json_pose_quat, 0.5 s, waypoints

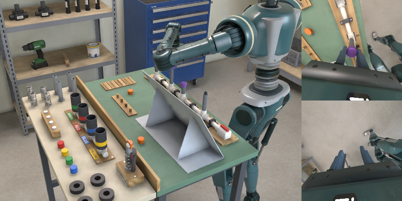R 269 -380 151, -1 0 -100, -96 27 1, 50. L 422 200 171, 1 0 -100, -70 -71 0, 30. Base. Camera -743 1464 997, 62 -59 -52, -69 -73 1
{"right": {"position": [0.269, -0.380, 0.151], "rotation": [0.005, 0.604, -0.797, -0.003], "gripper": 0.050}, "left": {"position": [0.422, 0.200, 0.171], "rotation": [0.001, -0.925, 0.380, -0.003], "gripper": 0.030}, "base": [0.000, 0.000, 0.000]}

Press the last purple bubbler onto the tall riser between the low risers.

{"left": {"position": [0.421, 0.201, 0.167], "rotation": [0.001, -0.925, 0.379, 0.000], "gripper": 0.000}}
